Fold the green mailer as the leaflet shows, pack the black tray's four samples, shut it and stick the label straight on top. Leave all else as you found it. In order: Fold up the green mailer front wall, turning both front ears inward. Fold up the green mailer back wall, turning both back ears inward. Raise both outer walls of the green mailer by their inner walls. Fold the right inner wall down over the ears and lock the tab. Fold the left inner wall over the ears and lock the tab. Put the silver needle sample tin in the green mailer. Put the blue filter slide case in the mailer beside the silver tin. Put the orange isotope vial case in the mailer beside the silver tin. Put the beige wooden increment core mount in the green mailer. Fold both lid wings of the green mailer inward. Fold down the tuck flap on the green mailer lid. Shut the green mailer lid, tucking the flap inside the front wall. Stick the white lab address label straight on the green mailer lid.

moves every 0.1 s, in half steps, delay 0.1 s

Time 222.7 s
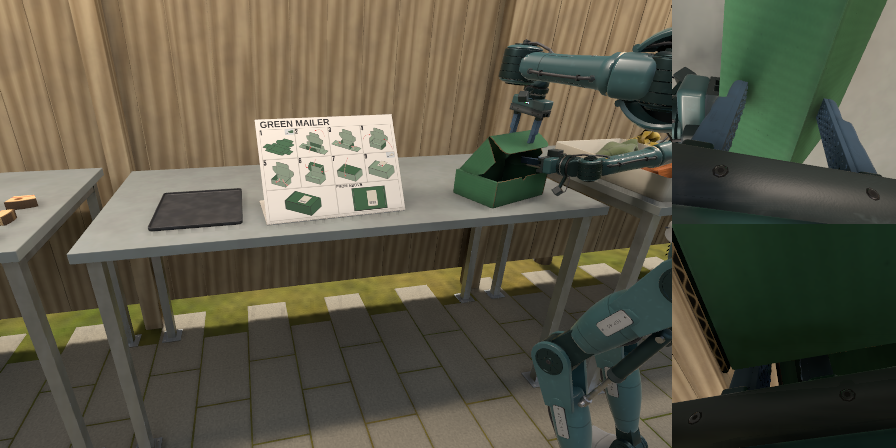C525 R660590589448510585415499448020e763569551 L645570573494599509447489584059e606511506

R539494444501496497500e538492492
R539492444499496498497e538494488
R539496459490486491500e551474502
R535500480482476484490e565444520
R533502495475466478500
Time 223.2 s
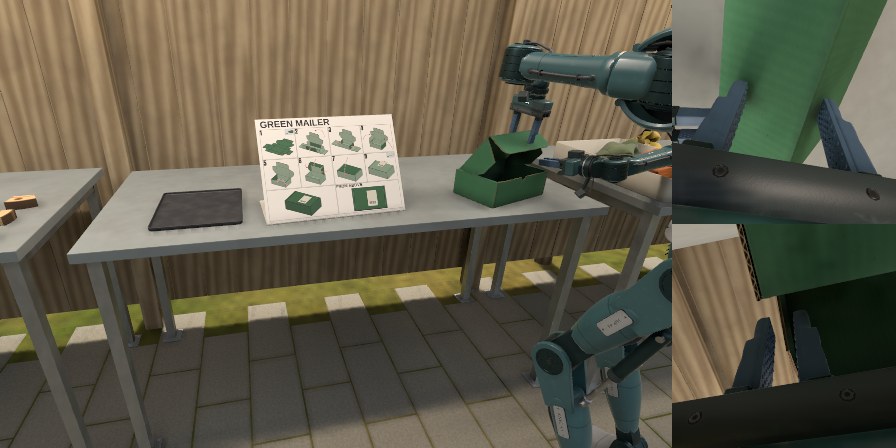C525 R670589577441518579420502440013e776562551 L645570573494599509447489584059e606511506

R528502503471462473490
R503506507476470480500
R480508509484482489500
R482508508493492494500
hold
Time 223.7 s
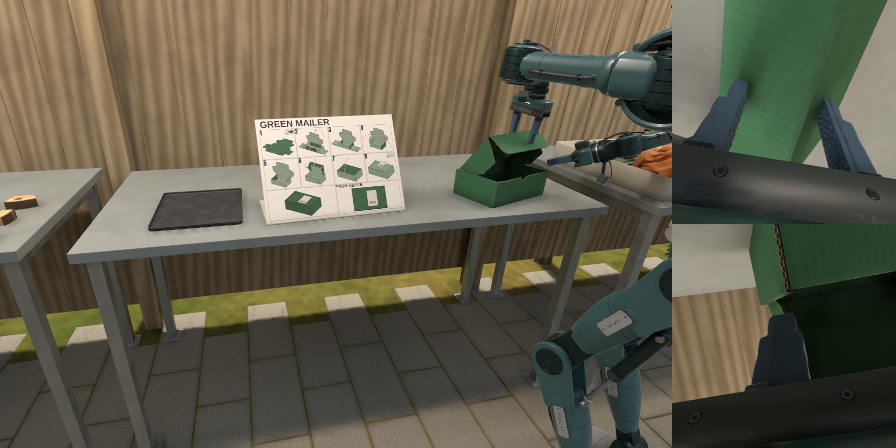C525 R672591578428542556438500421000e783548557 L645570573494599509447490584059e606511506

hold
hold
R501506502
R500514504
R499518503
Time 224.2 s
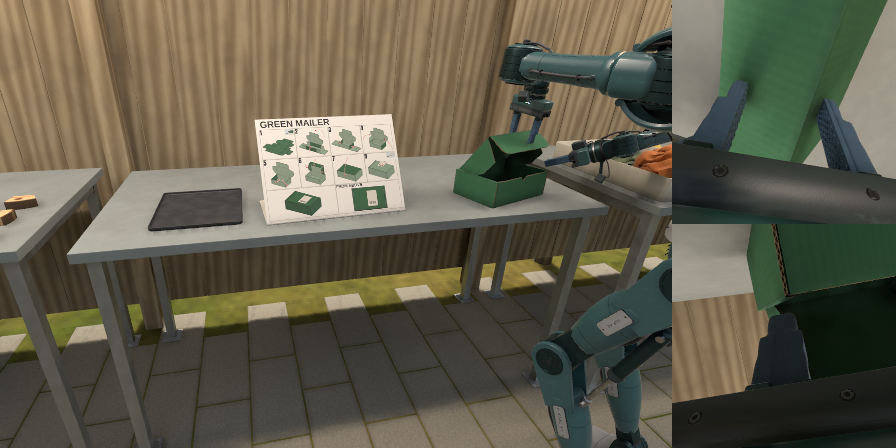C525 R672592578429542556439500421000e783548557 L645570573494599509447489584059e606511506

R501520502
R501518502
R500516500 L500504500500500500504
R500516500 L502512499
L502522499503500501504
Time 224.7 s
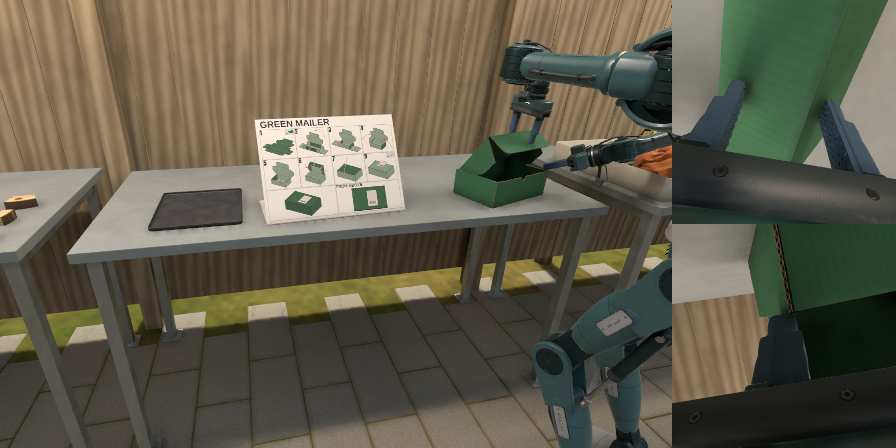C525 R671594578428541556439500421000e783550556 L645571572494599509447489584063e606512506

L502526499
L500526500503500503500
L500526500503500503500
L500528500503500503503
L497528503506500504500
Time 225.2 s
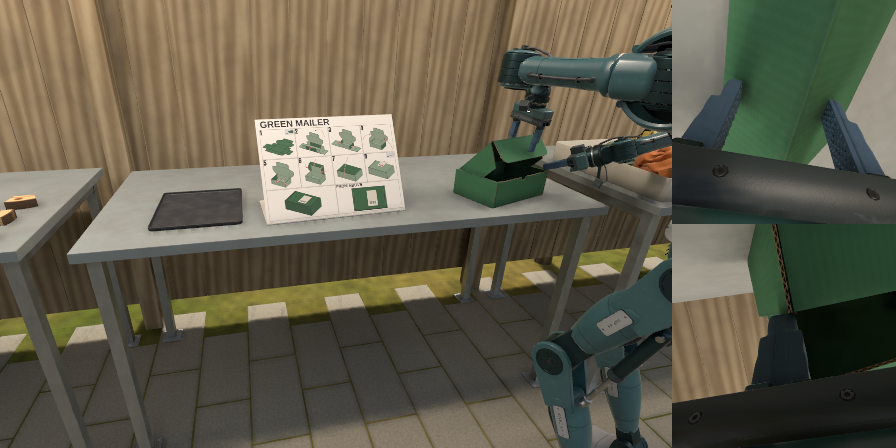C525 R671594578428540556439500421000e783551556 L646577572492599512447485584070e606515505

L496526506506500504500
L496526506507500506500
L494528507507500506494
L493526509509500505500
L493526509509500505504
